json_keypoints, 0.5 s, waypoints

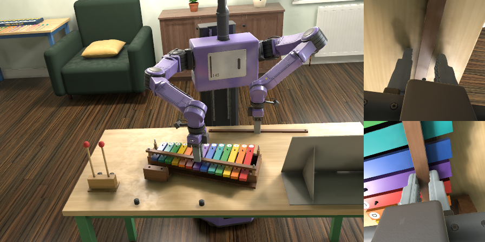R 636 -243 88, 0 0 -100, 87 -49 0, 17. L 361 89 17, 0 0 -100, -97 26 0, 35. Base. Camera 1826 -391 913, -88 7 -48, 12 99 -8
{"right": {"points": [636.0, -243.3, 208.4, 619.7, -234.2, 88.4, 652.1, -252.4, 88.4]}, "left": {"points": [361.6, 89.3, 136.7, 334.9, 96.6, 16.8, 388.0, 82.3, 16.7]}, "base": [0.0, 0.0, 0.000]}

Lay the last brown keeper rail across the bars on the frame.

{"right": {"points": [636.0, -243.3, 208.2, 614.1, -231.0, 88.2, 657.9, -255.6, 88.2]}, "left": {"points": [361.8, 89.3, 134.0, 347.2, 93.2, 14.0, 376.2, 85.6, 14.0]}, "base": [-0.1, 0.0, 0.000]}
